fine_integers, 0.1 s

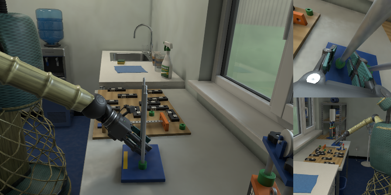R 893 -299 49, 71 24 -66, 32 -95 0, 42. Base. Camera 1065 -971 494, -23 91 -35, 97 26 4
89268,-29909,4867,-27122,-4532,-12177,4219,0,0,0

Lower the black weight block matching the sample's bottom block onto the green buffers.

88209,-30259,5314,-27133,-4556,-12179,4278,-3,0,-1
